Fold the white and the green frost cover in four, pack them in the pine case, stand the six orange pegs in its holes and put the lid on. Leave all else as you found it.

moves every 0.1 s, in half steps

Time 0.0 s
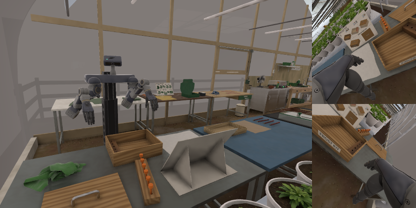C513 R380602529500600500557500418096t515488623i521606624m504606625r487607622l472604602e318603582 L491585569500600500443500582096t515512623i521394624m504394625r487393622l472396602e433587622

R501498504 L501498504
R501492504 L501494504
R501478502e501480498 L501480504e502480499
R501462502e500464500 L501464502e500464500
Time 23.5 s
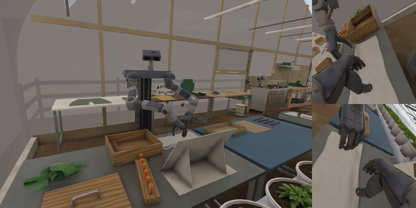C513 R550626529496600502599503517058t515510624i521584625m504583625r488584622l472585609e455572552 L566626569501600503572497570059t515490625i521416626m504416625r488416622l472415609e604580658

R530494525498444492500 L443494527495556504500e497500482
R522496519498454494500 L454494522496544501500
R514496513497468497500 L467496516496530501500
R507498509498484499500 L482498509498516501500
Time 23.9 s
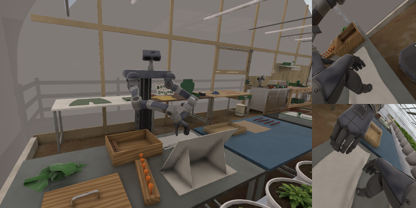C513 R555625532500600500589500545058t515510624i521584625m504583625r488584622l472585609e465570554 L557625573500600500589500546059t515490625i521416626m504416625r488416622l472415609e603580656

R501498504499496498500
R496498501
hold
R499502502 L498502499
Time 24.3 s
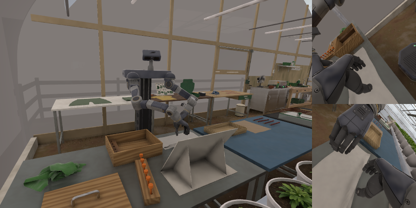C513 R555625532500600500589500546058t515510624i521584625m504583625r488584622l472585609e466570554 L557625573500600500589500545059t515490625i521416626m504416625r488416622l472415609e603581655

R509516508 L490516488
R520532513 L481532476
R530548518498502501500 L472548467
R531558522 L470558461
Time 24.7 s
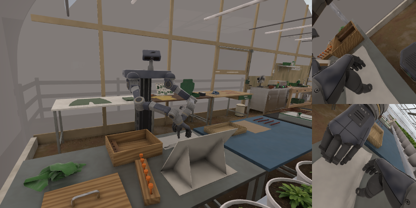C513 R560633535500600500589500545058t515510624i521584625m504583625r488584622l472585609e471573556 L552633567500600501589500545059t515490625i521416626m504416625r488416622l472415609e600583650

R524554518 L475556472e478516469
R512548511 L485548485498500501500e485512484
R504540505500500500500 L494540495
R499532502 L496532501
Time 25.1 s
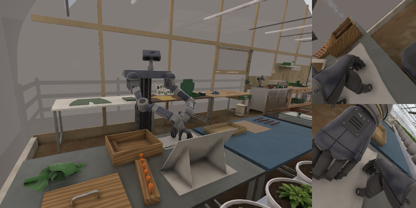C513 R563644537500600500589500545058t515510624i521584625m504583625r488584622l472585609e477576561 L550644564500600500589500545059t515490625i521416626m504416625r488416622l472415609e596586646

R497518503 L499518502
hold
Rt500501500m500502501 Lt500499500
Lm501500500
Rt500505500i500495500m500497501r500496500l500497500 Lt500495500i500504500m501504500r500504500l500505500
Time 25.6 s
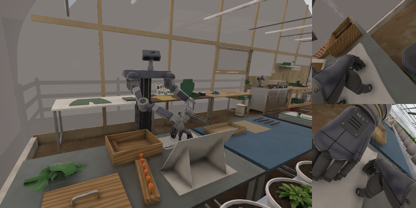C513 R564644537500600500590500545058t515510624i521584625m504582625r488584622l472585609e478576562 L550644564500600499589501545059t515491625i521417625m504416625r488416622l472415609e595587646

R494508502m500496500r500495500l500496500 L501506502i500505500m500505500r500505500
R494506502i500495500m500496500r500495500l500496500 Lm500505500r500505500l500505500
Rt500505500i500495500m500495500r500495500l500496500 Lt500495500i500505500m500505500r500505500l500505500
R496506501i500495500r500495500l500496500 L501504502i500505500m500505500r500505500l500506500
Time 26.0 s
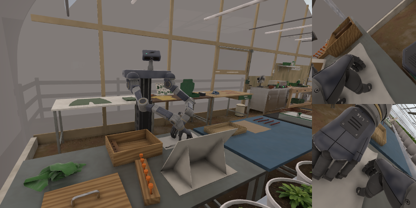C513 R564644537500600500590500545052t515512624i521579625m504578625r488579622l472581609e478576561 L550644563499600500589501545053t515488625i521420625m504421625r488421622l472420609e595587646

Rt500505500i500495500m500496500r500495500l500496500 Lt501495500i500505500m500505500r500505500l500505500
Rt500505500i500496500m500496500r500495500l500496500 Lt501495500i500505500m500505500r500505500l500505500
Rt500505500i500496500m500496501r500494500l500496500 Lt501495500i500505500m500505500r500505500l500505500
Rt500505500i500496500m500496501r500494500l501496500 Lt500495500i500505500m500505500r500505500l500505500
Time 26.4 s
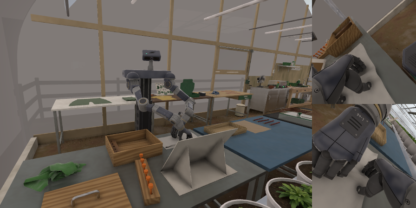C513 R564644537500600500590500545042t515516624i521574625m504573625r488571622l472575609e478576561 L550644563499600500589501545042t515484625i521426625m504428625r488428622l472428609e595587646

Rt500505500i500496500m500496500r500494500l501496500 Lt500495500i500505500m500505500r500505500l500505500
Rt500505500i500496500m500495500r500494500l500495500 Lt500495500i500505500m500505500r500505500l500505500
Rt500505500i500496500m500495500r500494500 Lt500494500i500505500m500505500r500505500l500505500
Rt500505500i500496500m500496500r500494500l500495500 Lt500494500i500505500m500505500r500505500l500505500
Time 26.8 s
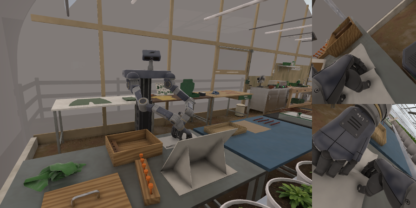C513 R564644537500600500590500545032t515520624i521569625m504567625r488564622l472570610e478576561 L550644563499600500589501545031t514479625i521431625m504434625r488435622l472434609e595587646

Rt500506500i500496500m500496500r500494500l500495500 Lt501494500i500505500m500505500r500505500l500505500
Rt500506500i500496500m500496500r500494500l500494500 Lt501494500i500505500m500505500r500505500l500505500
Rt500506500i500496500m500496500r500494500l500494500 Lt501494500i500505500m500505500r500505500l501505500
Rt501507499i500496500m500496500r500494500l500494500 Lt500494500i500505500m500505500r500505500l501505500
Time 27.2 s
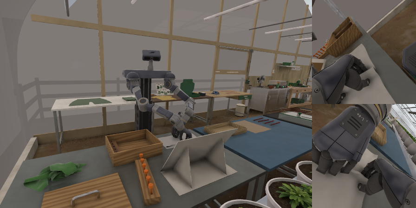C513 R564644537500600500590501545024t514524625i521564625m504562625r488556622l472563610e478576561 L550644563500600500589501545019t515473625i521437625m504440625r488441622l472441609e595587646

Rt501507499i500496500m500495500r500494499l500494500 Lt500494500i500505500m500505500r500505500l500505500
Rt500507500i500496500m500495500r500494499l500494500 Lt500493500i500506500m500505500r500505500l500505500
Ri500496500m500495500r500495500l501494500 Lt500492500i500506500m500505500r500505500l500505500
R494506502t500505500i500496500m500495500l501494500 Lt501491499i500507499m500506499r500506500l500505500
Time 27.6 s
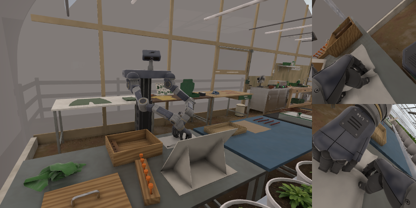C513 R564644537500600500590500545014t515530625i521559625m504557625r488549622l472555610e478576561 L550644563499600500589501545010t514469626i521442626m504446626r488447622l472447609e595587646

Rt500507500i500495500m500495500r500498500l500494499 Lt501495499i500507499m500506499r500506500l500504500
Rt500508500i500495500m500495500 Li500506499m500506499
Rt500508499i500495500m500495500 L499506502i500505499m500501499
R496504501t500503499i500494500m500494500 L501504502t501497499i500505499
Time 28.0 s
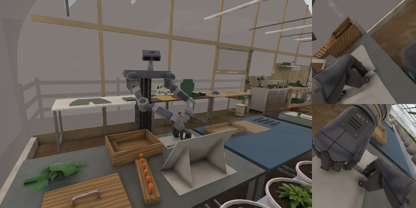C513 R563643537500600500590500545005t514534626i521555626m504553626r488547622l472549609e478576561 L550644563500600499589501545004t514468625i521449625m504449626r488453622l472451609e595587646

R496492501i500493499m500494499 L501492502t501494499i500503500m500501500
R496476501i500493498e488488489 L501474502t502482495i500506498m500505499
R496460501t502517495i499492497m500496497 L499458502t504471489i499511494m501509496
R497450503t503529490i498488495m500494496 L497452505t505463483i498516492m501512494
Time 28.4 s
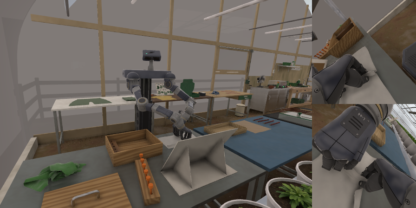C513 R563639537499600500589501545001t515533625i521550625m504549626r488547622l472549609e476574559 L550639563500600500589500545000t514465625i521451625m504449626r488452622l472451609e597585646

R497454503t505538483i498484492m501491494 L499458504i498516492
R496466501 L499468502
R498482501i499481491 L498482501
hold
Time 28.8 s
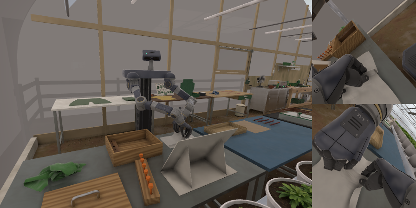C513 R563632537500600500589501545000t516539624i521553626m506553627r488547622l472549609e474572557 L550632564500600500589500545000t514463625i521449626m502449626r487452622l472451609e598583646

hold
hold
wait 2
R497498503m499487493
hold
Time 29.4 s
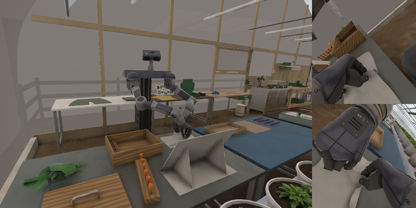C513 R563632537500600500589500545000t516540624i522553626m506553627r488547622l472549609e474572557 L550632563500600500589500545000t514463625i521449626m502449626r488452622l472451609e598583646

R496498501
hold
hold
hold
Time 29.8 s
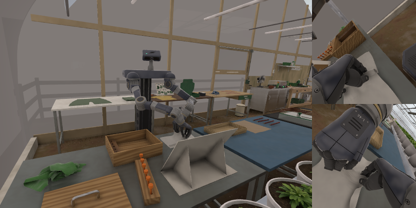C513 R563632537499600500589500545000t516540624i522553626m505553627r488547622l472549609e473572557 L550632563500600500589500545000t514463625i521449626m502449626r488452622l472451609e598583646

R499480517 L499480517e510490507
R499460532 L499460532e518484520
R497442547 L499444546e521482529
R495432556 L497432555
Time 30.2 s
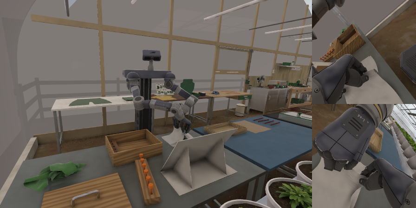C513 R563623544500600500589500545000t516540624i522553626m505553627r488547622l472549609e469571555 L550623571500600500589500545000t514463625i521449626m502449626r488452622l472451609e602580650

R496428559e479478485 L498426559
R498428559e485474485 L500426558
R498426559e492472488 L498428557
R498426559e497472490 L498426557502500499500
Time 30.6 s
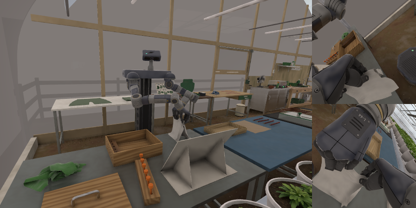C513 R563607557499600500589501545000t516540624i522553626m505553627r488547622l472549609e465566552 L550607583500600500589500545000t514463625i521449626m502449626r488452622l472451609e606576659

R498428559499498498500e502470491 L498428557
R498432557 L497432555
R498444544 L498444544
R499460532 L499460532
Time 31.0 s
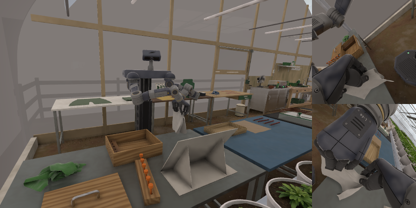C513 R563593568500600499589500545000t516540624i522553626m505553627r488547622l472549609e465559550 L550593594500600500589500545000t514463625i521449626m502449626r488452622l472451609e609571665

R499480517 L498480515
hold
hold
hold
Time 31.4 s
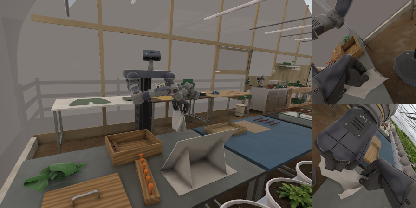C513 R563592569500600500589500545000t516540624i522553626m505553627r488547622l472549609e466558550 L550592595500600500589500545000t514463625i521449626m502449626r488452622l472451609e610570666

R496498501
hold
L496498501
hold
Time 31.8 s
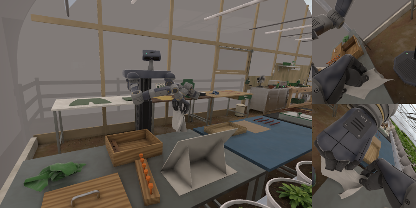C513 R563592569500600500589500546000t516540624i522553626m505553627r488547622l472549609e466558550 L550592595500600500589500545000t514463625i521449626m502449626r488452622l472451609e610570665

hold
hold
hold
hold
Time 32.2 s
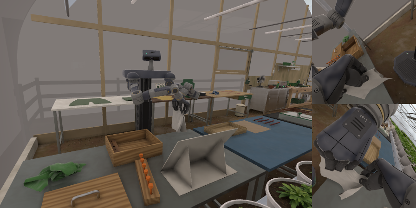C513 R563592569500600500589500545000t516540624i522553626m505553627r488547622l472549609e466558550 L550592595500600500589500545000t514463625i521449626m502449626r488452622l472451609e610570665

hold
hold
hold
hold
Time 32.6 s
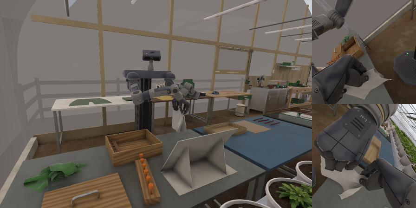C513 R563592569500600500589500546000t516540624i522553626m505553627r488547622l472549609e466558550 L550592595500600500589500545000t514463625i521449626m502449626r488452622l472451609e610570665

hold
hold
hold
hold
hold
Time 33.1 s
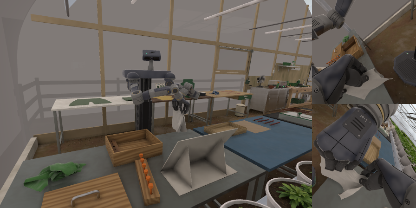C513 R563592569500600500589500546000t516540624i522553626m505553627r488547622l472549609e466558550 L550592595500600500589500545000t514463625i521449626m502449626r488452622l472451609e610570665

B501498500
B503491500
B506481499
L493498496 B509471498
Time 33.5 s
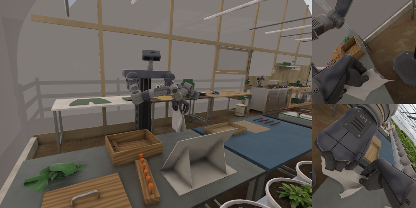C513 R561592567500600499589501546000t516540624i522553626m505553627r488547622l472549609e463558547 L548592593500600500589500545000t514463625i521449626m502449626r488452622l472451609e607570662

B512462498
B515454498
B517447497
B518443496
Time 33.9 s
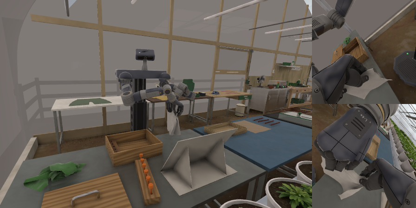C513 R545592551500600500589500545000t516540624i522553626m505553627r488547622l472549609e447559533 L532592577500600500590500544000t514463625i521449626m502449626r488452622l472451609e592569646

B519440497
B520438497
B520437497
B520438496
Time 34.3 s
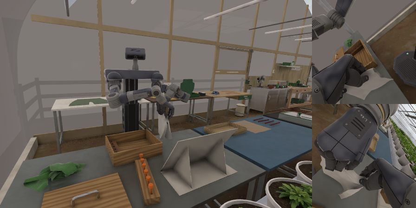C513 R524592530500600500590500544000t516540624i522553626m505553627r488547622l472549609e426558513 L511592556500600500590500544000t514463625i521449626m502449626r488452622l472451609e572570625

B519441496
B518446497
B516452498
B513459498
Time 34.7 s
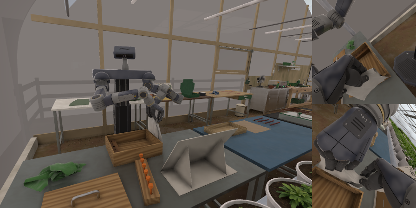C513 R504592511500600500590500543000t516540624i522553626m505553627r488547622l472549609e407558495 L491592537500600500590500543000t514463625i521449626m502449626r488452622l472451609e554570606

B510467498
B507476499
B505486499
hold
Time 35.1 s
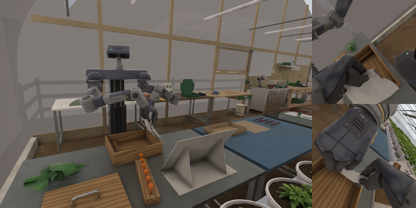C513 R495592503501600500590500543000t516540624i522553626m505553627r488547622l472549609e398558487 L482592529500600500591499542000t514463625i521449626m502449626r488452622l472451609e545570597

hold
hold
hold
hold
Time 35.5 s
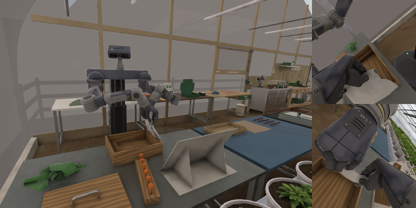C513 R496592503500600499590500543000t516540624i522553626m505553627r488547622l472549609e398558487 L484592529500600500591500542000t514463625i521449626m502449626r488452622l472451609e546570597

hold
hold
hold
hold
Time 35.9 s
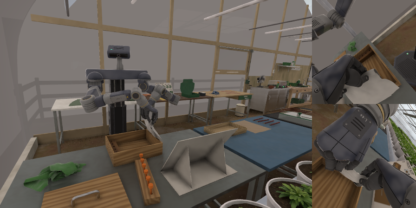C513 R496592503500600500591500543000t516540624i522553626m505553627r488547622l472549609e398558487 L483592529500600500591500542000t514463625i521449626m502449626r488452622l472451609e546570597

hold
hold
R481516493501500498500 L481516493501500498500
R465536485503498495500 L465536485503498495500
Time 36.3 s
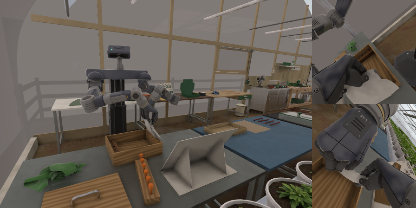C513 R495593502501600500590499543000t516540624i522553626m505553627r488547622l472549609e396560487 L482593528501600500591499542000t514463625i521449626m502449626r488452622l472451609e545570596

R450550479504498493500 L448552480502498493500
R443558477504498493500 L441558475502498491500
R443562475504498493500e435550514 L440562473504498491500
R443562475504498493500e439548520 L441562475504496493500
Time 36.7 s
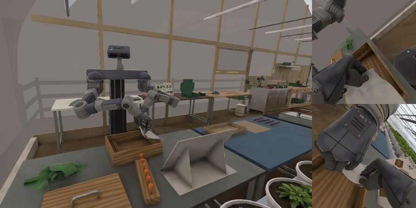C513 R484606497506600503590493544000t516540624i522553626m505553627r488547622l472549609e383571489 L471606523507600504590492543000t514463625i521449626m501449626r488452622l472451609e542573585

R448558478504498493500e446546524 L443560477503496495500
R450558479503498495500e453542526 L448556478501498496500
R452556478501498498500e459536524 L452554478501500496500
R455552480501498498500e465530523 L455554480499500496500
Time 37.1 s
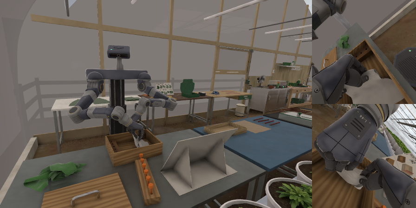C513 R474617492510599505589488545000t516540624i522553626m505553627r488547622l472549609e372581494 L461617518510599506589488545000t514463625i521449626m501449626r488452622l472451609e535577574

R457550481 L457552481
R459550481 L460548483500500500500
R460550483500500500500 L460548483e470512469
R460548483 L460548483499500498500
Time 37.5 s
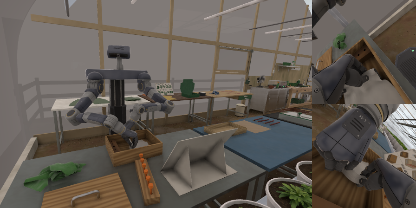C513 R465629488511599506588487545000t516540624i522553626m505553627r488547622l472549609e366586500 L451629513511599506589487545000t514463625i521449626m501449626r488452622l472451609e529581567

R464542483 L465542485
R471534487499500498500 L471534487i498519491
R486518494 L486520494
R496504501
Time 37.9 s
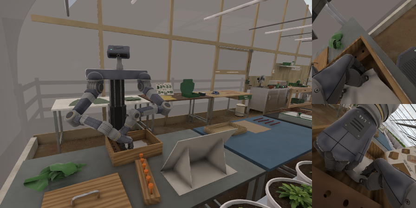C513 R457638484513599506588486545000t516540624i522553626m505553627r488547622l472549609e363590503 L444638510513599506588486545000t514463625i521449626m501449626r488453622l472451609e524583563

hold
hold
L499498502
hold
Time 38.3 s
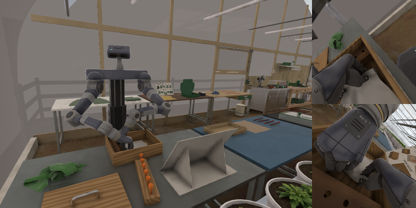C513 R457638484513599506588486545000t516540624i522553626m505553627r488547622l472549609e363590503 L444638510512599506588486545000t514463625i520449626m501449626r488453622l472451609e524583563

hold
R502500501
hold
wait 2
R498498501t503530486i497482492m499489494r500501500l500501501 L501498502t505467485i499517492m503510495r500499500l500499500
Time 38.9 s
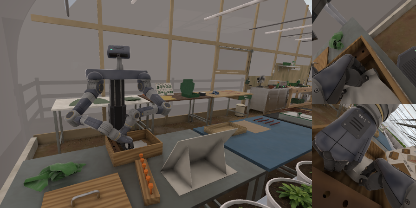C513 R458638484513599506588486545000t516540624i522553626m505553627r488547622l472549609e363590503 L444638510512599506588486545000t514463625i520449626m501449626r488452622l472451609e524583563

R499496502t501513494i498496498m499501498r499512502l498511503 L501496502t503484493i500503498m502499498r499489501l496490502
R501494502t499486500i499518500m499521501r498528502l498524503 Lt501511500i501481501m501480501r498470502l497475502
R501492502t499471501i499526500m501529500r500531501l501528500 L501492502t501527500i501471500m500467501r500470501l501468500
R501476502t499466501i499525499m500525499r501520499l502521498e499486490 L501476502t500531501i500474500m501473500r501476498
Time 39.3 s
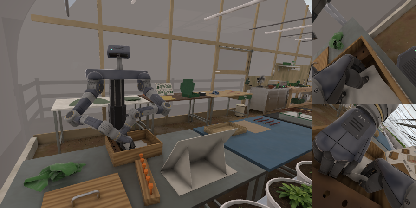C513 R458637484512599506588486545025t515529624i521567627m504570627r486572624l470571612e363589503 L445637510513599506588486545023t515471624i521433627m503434627r486427624l469428612e524583563

R503454503t500480500i500516499e495478483 L501456502t500519500i500483499m501482499l502488498
R503426503t500494500r500506498l501508498e496470478 L501432504i500493499m502489497l501495499
R501406502500504500500l501505499e493466477 L506414507t500501500m501495499l501497499
R492410500502522501500t500501500e478470488 L524410512500494500500m501500500
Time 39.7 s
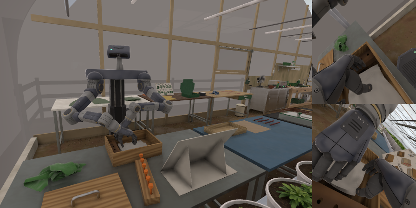C513 R458625484513599506588486545058t515510625i521583626m504583626r487582622l472584609e361583499 L445626510512599506588486545059t515490624i521417625m504415625r487416622l472415610e526577561

R482430497503540503500e463480500 L543418519499490502500m500502501
R477456494501552504500e456490513 L564436527497484505500
R473478493502558506500e454500522 L581456535496480507500
R471488492504562505500e459502524 L588466539496478507500m500501500
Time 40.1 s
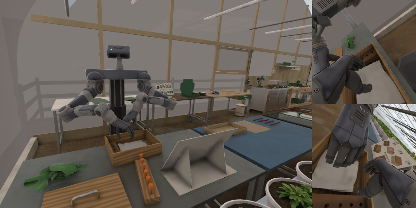C513 R453612482511599503599489509058t515511624i521583626m504583625r487584621l473586609e351581501 L459609516508600505583491555059t515490625i521416625m504416626r487416622l473414609e536574572

R470490490504562505500e465502523 L590468537496478507500
R470488490503562503500e474504520 L590470537493478506500
R470490490503562503500e484506515 L589472535494478508500
R470490490504562505500 L594474523489480512500
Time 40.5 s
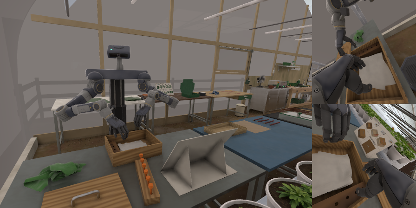C513 R447610480509600500593492463058t515511624i521583626m504583625r487584621l473586609e345582506 L478602523501600501573499569059t515490625i521416625m504417626r487416622l473414609e543576597

R470488490504562505500 L598478507482482518500
R471488487502562506500 L597486491474484524500
R471490487502560506500 L598492478468488526500
R469490488504560505500 L597496470464490527500e451552547
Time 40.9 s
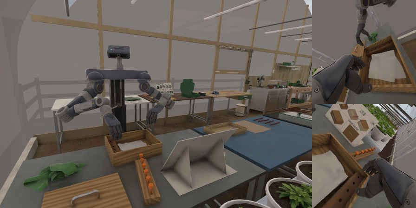C513 R441608477505600499570496429058t515511624i521583626m504583625r487584621l473586609e347584507 L496599522487598484563520575059t515490625i521416625m504417626r487416622l473414609e535587618

R469490488504562505500 L595498468462490528500e453546524
R467490487502562506500 L591498470464490527500
R464494483502562506500e529496479 L585498471468490526500
R451502468503560503500e518498489 L567498479474492520500
